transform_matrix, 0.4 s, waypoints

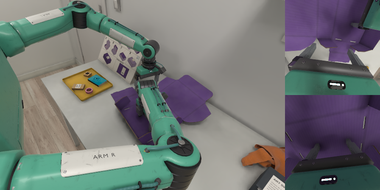R 577 7 15, 0 0 -100, 4 -100 0, 92. L 658 150 110, -6 0 -100, -100 -4 6, 109. Base. Camera 294 -460 660, 37 66 -65, 88 -47 2
right matrix: 0.999 0.040 0.001 0.577 0.040 -0.999 -0.002 0.007 0.000 0.002 -1.000 0.015; gripper: 0.092
left matrix: 0.044 -0.997 -0.064 0.658 -0.999 -0.044 0.000 0.150 -0.003 0.064 -0.998 0.110; gripper: 0.109
base: 0.000 0.000 0.000

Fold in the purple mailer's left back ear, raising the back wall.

right matrix: 0.999 0.046 -0.011 0.574 0.045 -0.998 -0.035 0.004 -0.012 0.035 -0.999 -0.005
left matrix: 0.044 -0.996 -0.073 0.656 -0.999 -0.044 -0.001 0.150 -0.002 0.073 -0.997 0.075; gripper: 0.110
